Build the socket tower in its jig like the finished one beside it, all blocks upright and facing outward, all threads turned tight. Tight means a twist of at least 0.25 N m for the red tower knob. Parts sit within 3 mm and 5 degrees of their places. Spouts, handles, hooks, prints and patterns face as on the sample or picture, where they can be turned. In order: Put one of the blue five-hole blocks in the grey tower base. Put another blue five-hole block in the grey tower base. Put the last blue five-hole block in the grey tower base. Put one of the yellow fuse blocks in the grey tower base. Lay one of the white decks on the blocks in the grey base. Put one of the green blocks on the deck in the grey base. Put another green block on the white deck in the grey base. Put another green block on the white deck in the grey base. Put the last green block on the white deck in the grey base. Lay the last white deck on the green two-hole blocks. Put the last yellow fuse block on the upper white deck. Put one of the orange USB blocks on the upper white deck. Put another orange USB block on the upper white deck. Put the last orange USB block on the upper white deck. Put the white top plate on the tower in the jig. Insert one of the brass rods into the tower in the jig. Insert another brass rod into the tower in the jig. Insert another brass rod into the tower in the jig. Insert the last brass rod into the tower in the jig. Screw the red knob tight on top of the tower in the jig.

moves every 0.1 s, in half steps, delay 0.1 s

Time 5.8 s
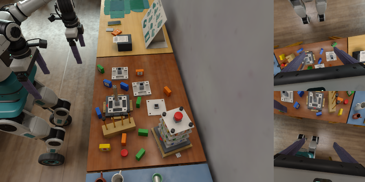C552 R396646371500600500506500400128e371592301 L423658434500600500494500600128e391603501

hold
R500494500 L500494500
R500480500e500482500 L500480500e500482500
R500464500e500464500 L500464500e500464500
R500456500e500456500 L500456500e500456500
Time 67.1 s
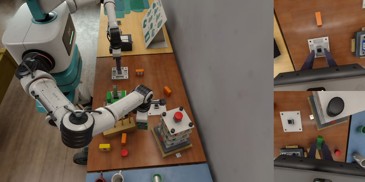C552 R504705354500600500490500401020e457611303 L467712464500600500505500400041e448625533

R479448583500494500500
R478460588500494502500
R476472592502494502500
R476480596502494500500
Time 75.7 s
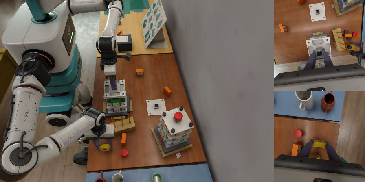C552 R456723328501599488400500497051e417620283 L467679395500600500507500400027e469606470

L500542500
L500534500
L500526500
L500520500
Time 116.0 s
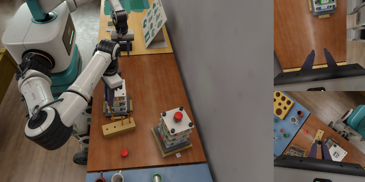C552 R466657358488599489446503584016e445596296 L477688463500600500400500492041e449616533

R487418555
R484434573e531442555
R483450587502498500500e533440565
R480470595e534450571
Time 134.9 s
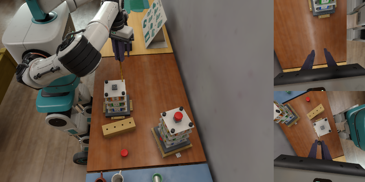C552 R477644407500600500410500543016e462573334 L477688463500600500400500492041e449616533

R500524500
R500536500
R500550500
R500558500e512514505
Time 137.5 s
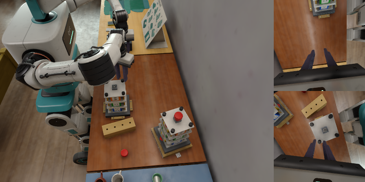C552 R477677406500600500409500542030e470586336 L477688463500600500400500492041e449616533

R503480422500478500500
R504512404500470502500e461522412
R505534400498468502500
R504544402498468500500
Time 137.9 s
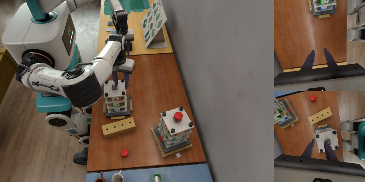C552 R478674388500600501403500525049e463587319 L477688463500600500400500492041e449616533

R504550406498466500500
R504552408500466500500
R504554410500466500500
R504556410498466500500
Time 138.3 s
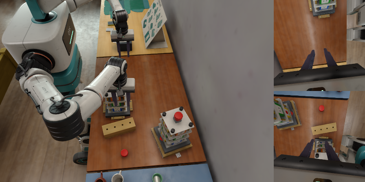C552 R479686367500600501400500500049e452597302 L477688463500600500400500492041e449616533

R504556410498466500500
R504556410498466500500e434556452
R504558410498466498500e437554462
R504558412498466500500
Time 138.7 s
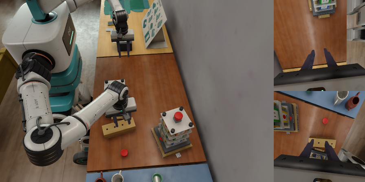C552 R479698347500600500403500474049e438609290 L477688463500600500400500492041e449616533

R505556416500468500500
R505556422500470500500
R503550436498474498500
R502544450498478498500
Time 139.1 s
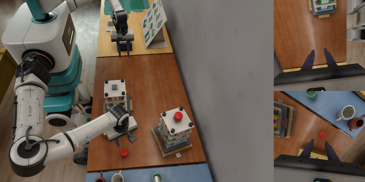C552 R480711329500600501412500452049e427616285 L477688463500600500400500492041e449616533

R503538468
R502532482500496500500
R501518492
hold
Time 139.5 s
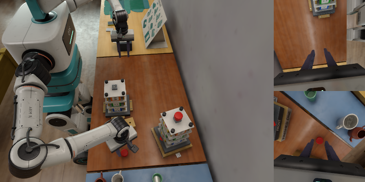C552 R481719323500600500417500445049e425617284 L477688463500600500400500492041e449616533

hold
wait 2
R500512500e504506502
R500526500498502500500e508512503 Le502502500
R500530500
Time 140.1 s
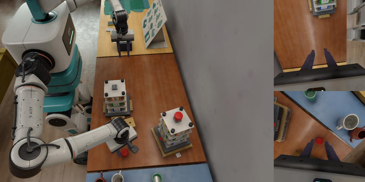C552 R481720323500600500416500445049e426618285 L477688463500600500400500492041e449616533

R500524500500500500500
R500516500
R500510500500500500479
R500506500
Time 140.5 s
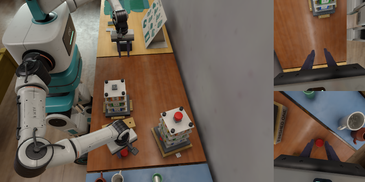C552 R481725323500600500416500446049e428620285 L477688463500600500400500492041e449616533

hold
R500502500
hold
hold
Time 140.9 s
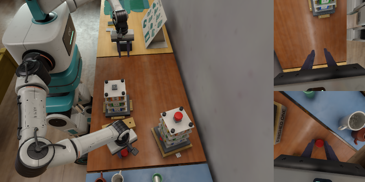C552 R481726323500600500416500446036e428620285 L477688463500600500400500492041e449616533

hold
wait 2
R498480502
R497458506500496500500
R496440518500482500500
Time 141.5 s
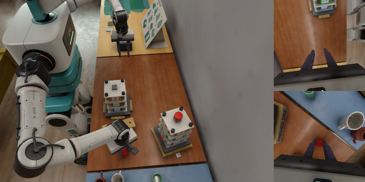C552 R480723323500600500416500445035e428620285 L477688463500600500400500492041e449616533

R495428530500466500500
R494424544500450500500
R489426557500438502500
R488430565500432502500
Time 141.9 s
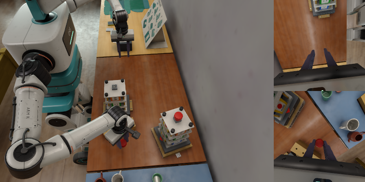C552 R479707331500600500436500423035e424618284 L477688463500600500400500492041e449616533

R488434571500432502500
R485440577500432500500
R485444579500432500500
R485446579500432502500e558466527
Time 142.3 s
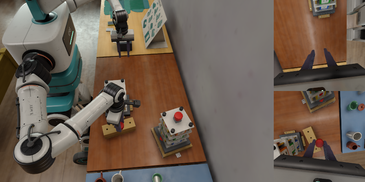C552 R476693347501600499484499401035e431615286 L477688463500600500400500492041e449616533

R485448583502432502500
R485452583502432500500
R485454585502432500500
R485454585500432502500
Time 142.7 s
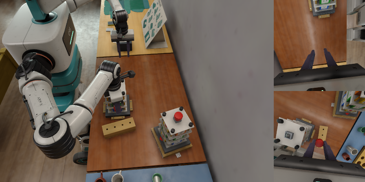C552 R473682365501600500536500407035e445607294 L477688463500600500400500492041e449616533

R485454585500432502500
R487456583502436500500e556462567
R487462579502440500500
R486472569502450500500
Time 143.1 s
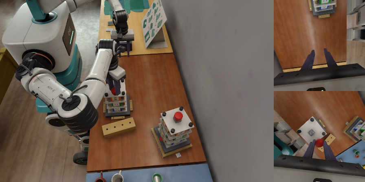C552 R470672384500600499577499436035e459599308 L477688463500600500400500492041e449616533

R489484557502462500500
R493500540502478500500
R496514520
R499512508
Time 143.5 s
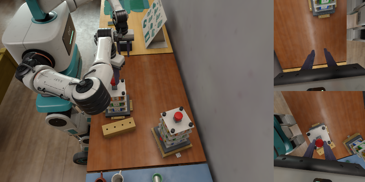C552 R467670395500600500590500457035e467596319 L477688463500600500400500492041e449616533

hold
R502502500
hold
R500500498
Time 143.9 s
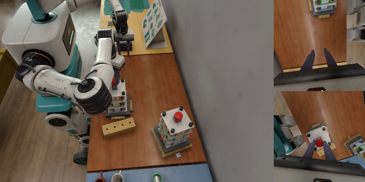C552 R468671395500600500590500457035e468597320 L477688463500600500400500492041e449616533

hold
hold
hold
R500508500
R500516500498500500500
